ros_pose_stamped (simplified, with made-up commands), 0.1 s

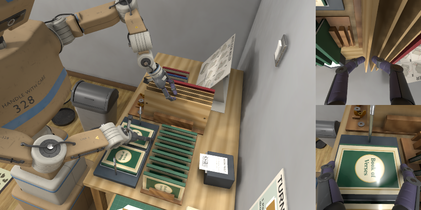R 399 176 32, -1 68 -73, 100 3 2, 126, tips 0 -85 139, 0 85 140. L 530 339 192, 56 19 -81, -13 98 14, 15, tips 0 16 146, 0 -15 146. Base. Camera 680 -473 914, -19 69 -69, 94 32 6
right_pose: {position: {x: 0.3992, y: 0.1764, z: 0.0320}, orientation: {x: -0.646, y: -0.670, z: -0.261, w: 0.256}}
right_gripper: {position: 0.1261}
right_thumb: {thumb_x: 0.0000, thumb_y: -0.0847, thumb_z: 0.1394}
right_index: {index_x: 0.0000, index_y: 0.0849, index_z: 0.1398}
left_pose: {position: {x: 0.5297, y: 0.3386, z: 0.1915}, orientation: {x: -0.040, y: 0.950, z: 0.087, w: 0.298}}
left_gripper: {position: 0.0148}
left_thumb: {thumb_x: 0.0000, thumb_y: 0.0159, thumb_z: 0.1459}
left_index: {index_x: 0.0000, index_y: -0.0155, index_z: 0.1462}
base: {forward: 0.0000, left: 0.0000, turn_left: 0.000}

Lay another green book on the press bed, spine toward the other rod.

right_pose: {position: {x: 0.4000, y: 0.1760, z: 0.0305}, orientation: {x: -0.644, y: -0.670, z: -0.264, w: 0.258}}
right_thumb: {thumb_x: 0.0000, thumb_y: -0.0817, thumb_z: 0.1414}
right_index: {index_x: 0.0000, index_y: 0.0789, index_z: 0.1428}
left_pose: {position: {x: 0.5391, y: 0.3393, z: 0.1777}, orientation: {x: -0.040, y: 0.949, z: 0.086, w: 0.300}}
left_gripper: {position: 0.0060}
left_thumb: {thumb_x: 0.0000, thumb_y: 0.0109, thumb_z: 0.1459}
left_index: {index_x: 0.0000, index_y: -0.0115, index_z: 0.1462}
